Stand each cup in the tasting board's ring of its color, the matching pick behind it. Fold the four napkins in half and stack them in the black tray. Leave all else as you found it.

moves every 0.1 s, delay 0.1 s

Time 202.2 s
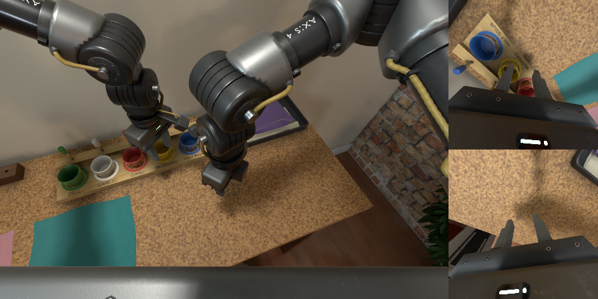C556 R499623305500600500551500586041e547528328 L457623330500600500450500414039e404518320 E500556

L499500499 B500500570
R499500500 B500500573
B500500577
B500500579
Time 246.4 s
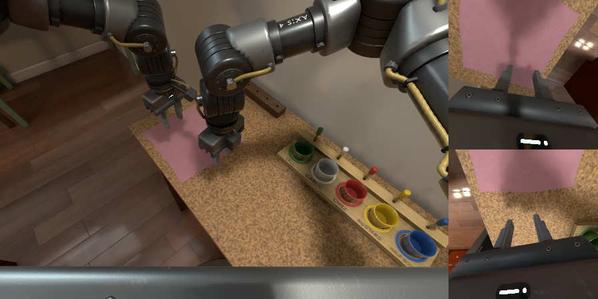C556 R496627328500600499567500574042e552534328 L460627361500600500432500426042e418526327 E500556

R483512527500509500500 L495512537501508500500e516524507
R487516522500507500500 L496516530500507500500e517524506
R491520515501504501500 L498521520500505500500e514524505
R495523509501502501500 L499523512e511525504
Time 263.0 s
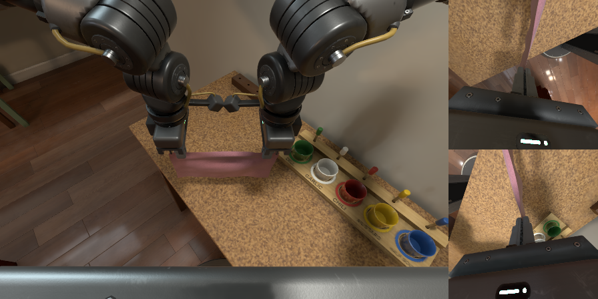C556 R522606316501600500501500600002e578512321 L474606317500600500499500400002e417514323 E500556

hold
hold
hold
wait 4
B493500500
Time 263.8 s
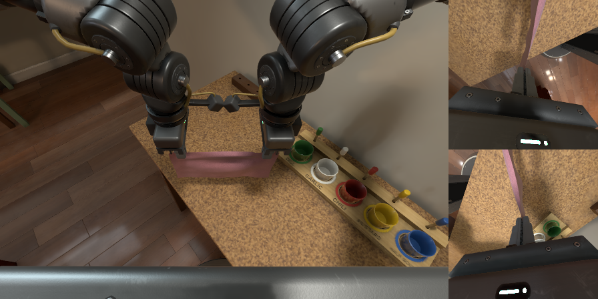C556 R522606316501600500501500600002e578512321 L474606317500600500499500400002e417514323 E500556

B480500500
B469500500
L500497493 B469500500
B479500500
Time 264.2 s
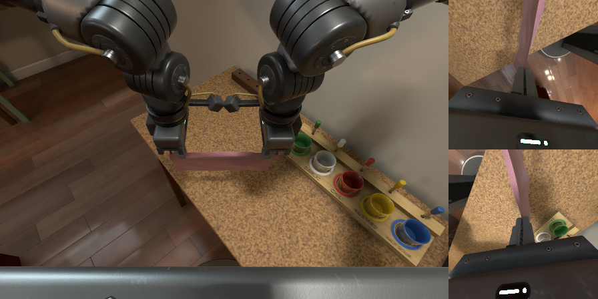C556 R522607316501600499501501600002e578512320 L474607316500600499499499400002e417514321 E500556

B492500499
B500500494
B502500486
R501500501 B501500477
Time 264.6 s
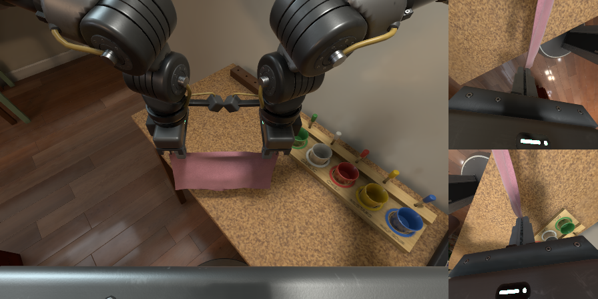C556 R523606316501600500501500600002e578512321 L474606316500600500499500400002e417514322 E500556

L502497495 B500500470
R502497495501500501500 B499500463
L501500500 B499500456
B500500450
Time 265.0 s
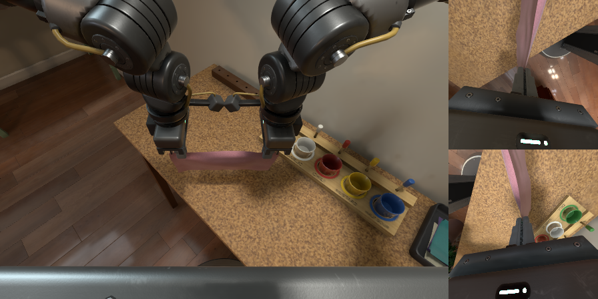C556 R523606317500600500501500600002e577512324 L474606317500600500499500400002e416514323 E500556

B501500445
R501500500 B500500440
L501499498 B500500434
B500500429
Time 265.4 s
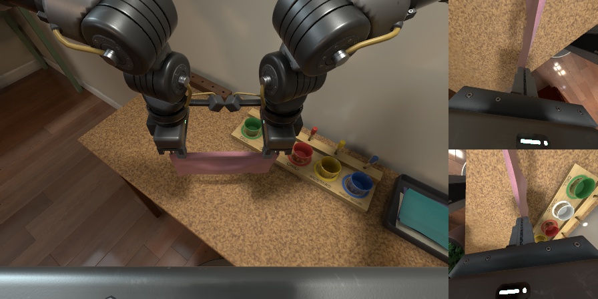C556 R523606316500600500501500600002e576512323 L474606317500600500499500400002e415514321 E500556

R501500499 B500500425
L500500501 B500500422
B500500419
B500500418
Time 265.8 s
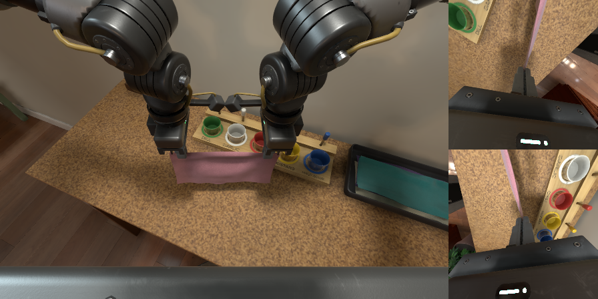C556 R523606316500600500501500600002e576512323 L474606317500600500499500400002e415514320 E500556

B500500417
B500500416
B500500417
B500500418
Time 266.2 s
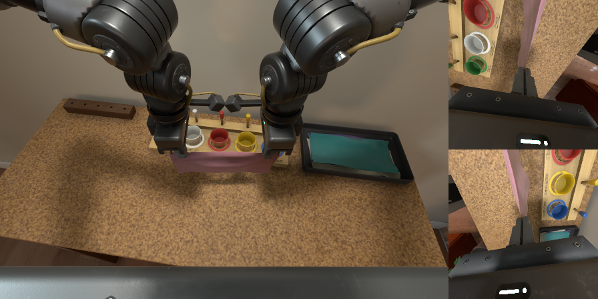C556 R523606316500600500501500600002e576512324 L474606317500600500499500400002e415514321 E500556

B500500419
B500500422
B500500425
B500500428
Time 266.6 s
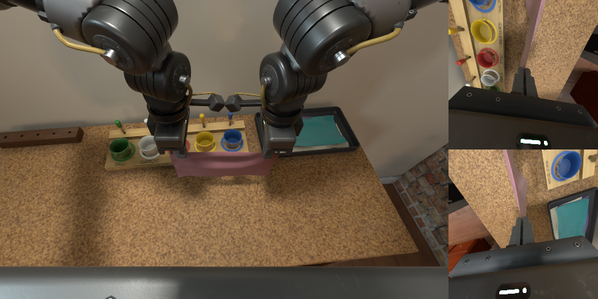C556 R523606316500600500501500600002e576512323 L474606317500600500499500400002e415514321 E500556

B500500432
B500500437
B500500443
B500500448
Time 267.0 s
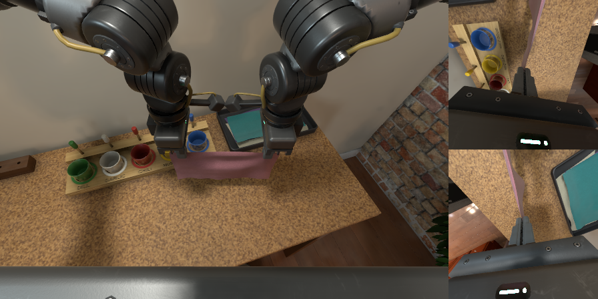C556 R523606316500600500501500600002e576512323 L474606317500600500499500400002e415514321 E500556

B500500455
B500500461
R499500500 B500500469
B500500476
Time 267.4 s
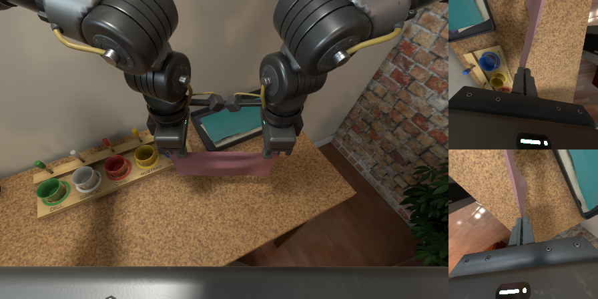C556 R523606316500600500501500600002e577512322 L474606317500600500499500400002e416514322 E500556

B500500483
R499500500 L498500499 B500500491
hold
hold
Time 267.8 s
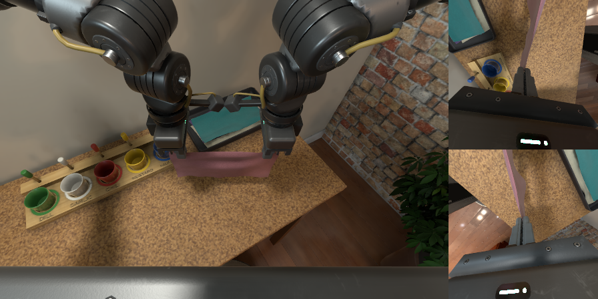C556 R523606316500600500501500600002e578512321 L474606317500600500499500400002e417514323 E500556

hold
hold
hold
hold
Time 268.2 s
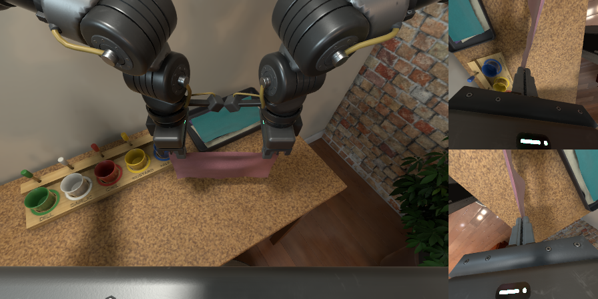C556 R523606316500600500501500600002e579512321 L474606317500600500499500400002e418514323 E500556

hold
hold
hold
R501500502 L501500501
R502499505500499500500 L502500503501499500500
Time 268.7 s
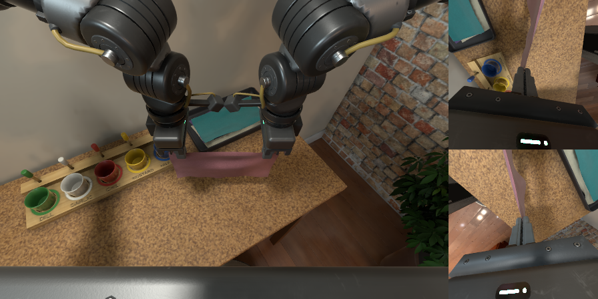C556 R523606316500600500501500600002e579512321 L474606317500600500499500400002e418514323 E500556

R504499512501496500500 L503499507502497500500
R506499520503494500500 L505499511503494500500
R507499528504493500500 L508498515503492500500
R509498533504492500500 L510498518504491501500
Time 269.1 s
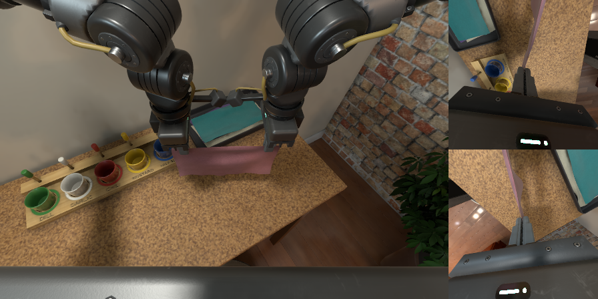C556 R524606322500600502495498600002e580512321 L476606320500600503505503400002e419514323 E500556

R509498535504491500500 L511498520504491501500e516491498
R509498536505490501500 L512498520505491501500e518486496
R509497535505490501500 L512497520505491501500e518489497
R509497535505491501500 L512497519505491501500e517496500
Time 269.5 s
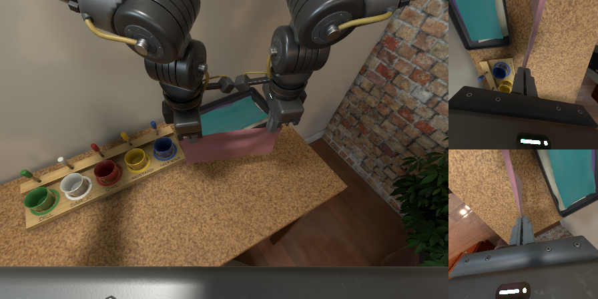C556 R528605336498600508482492598002e584513320 L480605328498600508518508402002e425511323 E500556

R508498535505491501500 L511498520504491501500e517498500
R507498535505491501500 L511499520504491501500
R507498535504491501500 L512498521505491501500
R507498535504491501500e504501500 L513497520505491501500
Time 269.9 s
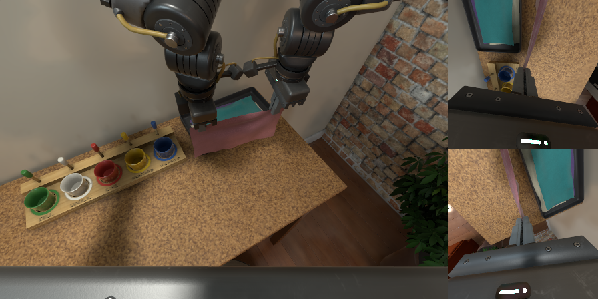C556 R531604351496599513470486594002e588514320 L485604336495599513530514406002e432510323 E500556

R506498534505491502500e502501500 L511498520505491502500
R504498534505492502500 L509499521504492502500e521496497
R499498532505494502500 L504499522504494502500e517491494
R495499530505496502500 L498498524505496502500e511493496
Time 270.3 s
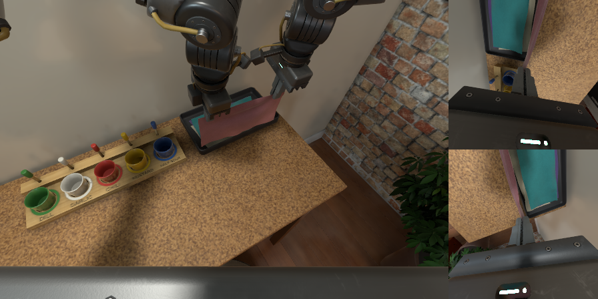C556 R533604365491598518459480589002e588515320 L489604345491598518540520411002e440510322 E500556

R491500528505498502500 L492500525505497502500e505499499
R488500528505499502500 L489500526505498502500
R488500528505499502500 L489501526505499502500
R488500529506499503500 L489501526505499502500
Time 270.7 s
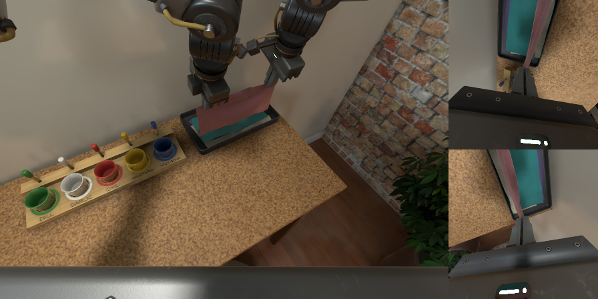C556 R530604376488596524457473586002e585518322 L486604355487596524543527414002e443509321 E500556

R488501528506499503500 L490500526505499502500
R488501527505499503500 L489500526505499503500
R488500528505498502500 L489500526505499503500
R488501527505498502500 L489501525505499502500
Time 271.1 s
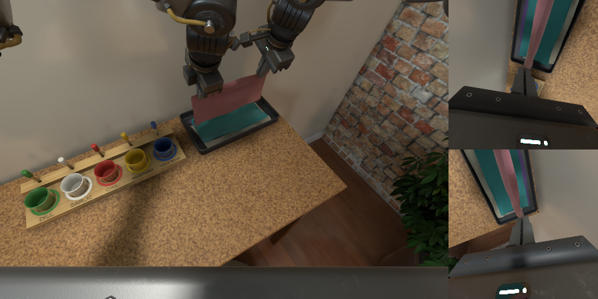C556 R525604388484594530457466583002e579521325 L482604365484594530543534417002e443511322 E500556

R489502526505499502500 L490503524505499502500
R490504523504500502500 L490505522504499502500
R491508519503500502500 L491508518503499502500
R492511516 L493511515
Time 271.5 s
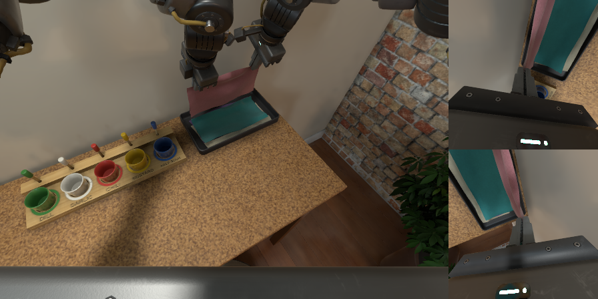C556 R521606398481592535457460581002e573525327 L478605375481592535543540419002e444514323 E500556

R494512512502500501500 L494511512502500501500
R495510509 L495510509
R497506506 L497507505
R498503503 L498503502
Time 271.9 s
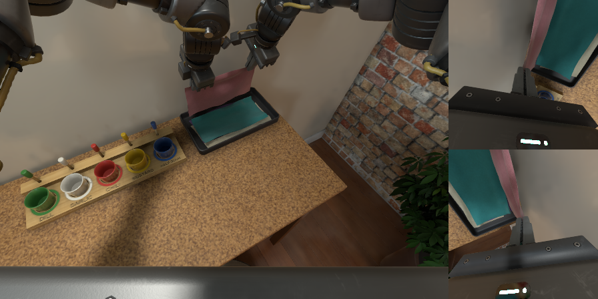C556 R519610402480591537457458580002e569530328 L476610379480591537543542420002e445518325 E500556

R499501500501500500500
L500500500
hold
hold
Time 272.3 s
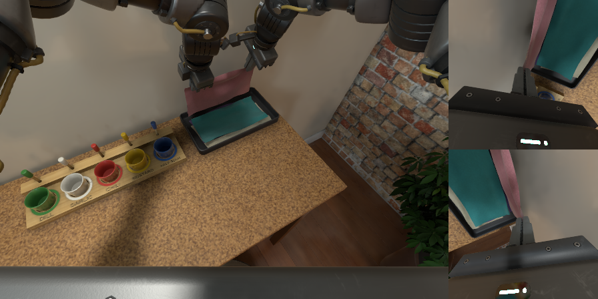C556 R518611403480591537457458580002e568531329 L476610380480591537543542420002e444518325 E500556

hold
hold
hold
R501499500
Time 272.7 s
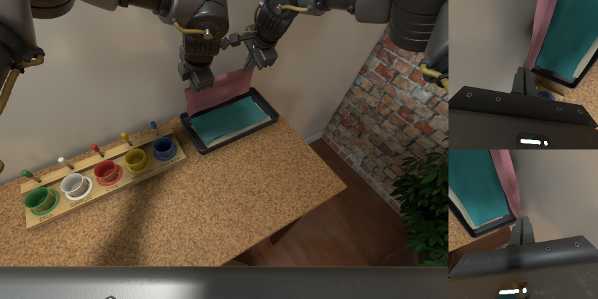C556 R518611403480591537457458580002e568531329 L476611380480591537543542420002e445519325 E500556

hold
hold
hold
L500500499
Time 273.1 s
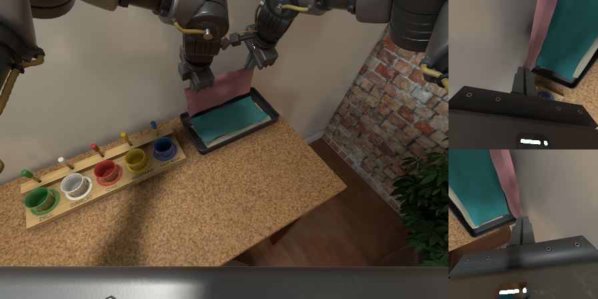C556 R518611403480591537457458580002e568531329 L476611380480591537543542420002e445519325 E500556

hold
hold
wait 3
R500501500 L500500500
R500502500 L500502500
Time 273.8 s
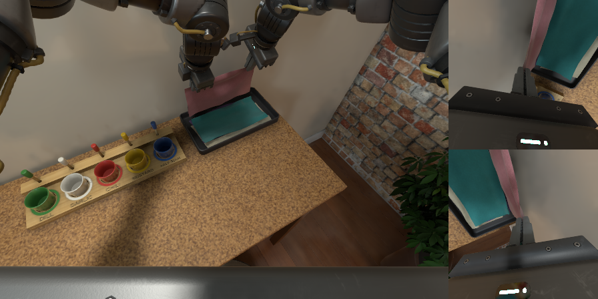C556 R518611403480591537457458580002e568531329 L476611380480591537543542420002e445519325 E500556

R500506499 L500506499
R500510499 L500510499
R501512498 L501512498
R502511496 L502511496
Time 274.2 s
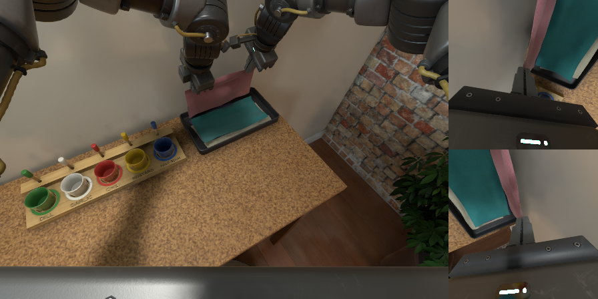C556 R518613403480591537457458580002e568533329 L476613380480591537543542420002e445520326 E500556

R504509493499500500500e507500499 L504509493
R506506490 L506506490499500499500
R507504488499500499500 L507505488
R506505488 L506505488499500499500
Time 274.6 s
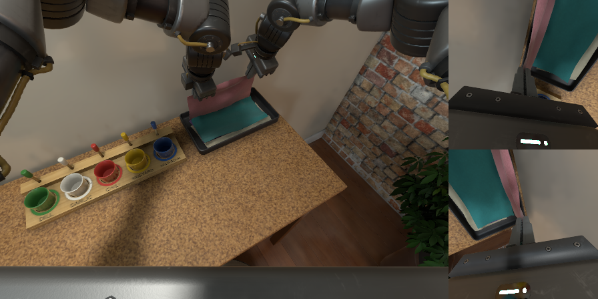C556 R520617400480591537457458580002e571533329 L477617377480591537543542420002e445522326 E500556

R505507489498500499500 L506507488498500500500
R506508489 L506507489498500499500
R506508489498500499500 L506508490498500499500
R506508489498500499500 L505508490498500499500
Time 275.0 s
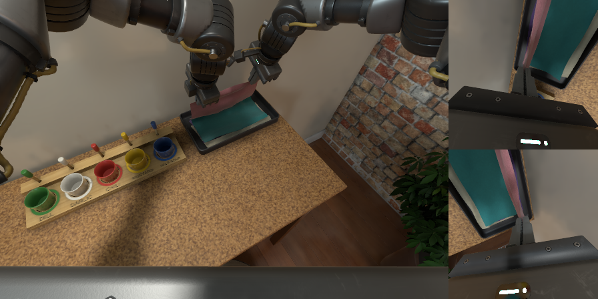C556 R522619396481592535456460581002e575533328 L480619373481592535544540419002e446523327 E500556

R505508490498500499500 L506509489498500499500
R506509490498500499500 L505509490498500499500
R505510491497500499500 L505510490498500499500
R505510491497500499500 L505510491498500498500
